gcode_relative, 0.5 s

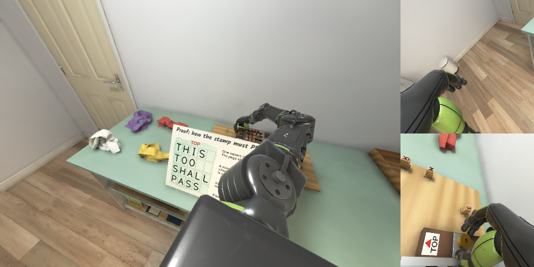R 170 -792 55, 0 1 -100, 97 -25 0, 32, tips 15 23 124, 24 70 125, 6 70 125, -10 41 66, -21 39 60. L 525 267 374, 0 0 -100, -100 0 0, 96, tips 15 12 123, 21 -106 124, 4 -106 125, -13 -107 122, -28 -104 102. Base. Head -60 40. Camera 63 -76 615, 38 -66 -65, -87 -50 0

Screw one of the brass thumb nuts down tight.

T1 G91 G1 X0.1 Y-1.4 Z1.6 A-0.1 B0.5 C-11.8 S15.1
T1 M100 (thumb) 0.1 5.4 0.0
T1 M100 (index) 0.0 -6.4 0.0
T1 M100 (middle) 0.0 -6.7 0.0
